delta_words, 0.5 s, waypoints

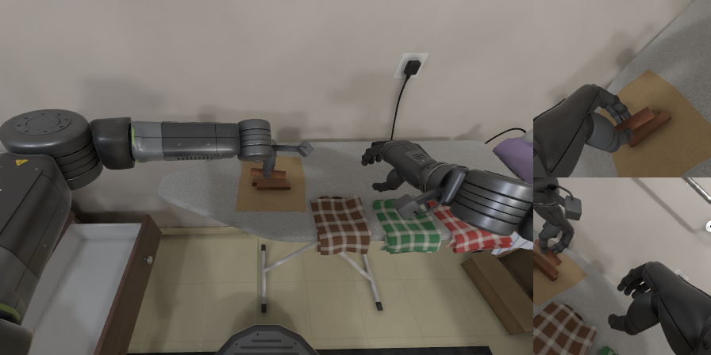R 233 389 347, -12 90 41, -24 -43 87, 42, tips 15 18 125, 21 75 126, 4 75 126, -13 76 122, -27 77 109. L 3 493 449, 0 100 0, -12 0 -99, 12, tips 15 -32 124, 24 -58 125, 7 -59 125, -10 -42 56, -22 -41 51. Base. Head 0 49. Camera 1440, 0 76 65, 100 0 0

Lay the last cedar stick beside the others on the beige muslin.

R right 0 tipaway 0 close 1t500500500l500500500 L right 10 down 26 near 2 ccw 8 close 12t501489497i499506498m499505498r499500501l500500500 B500500500 E500500
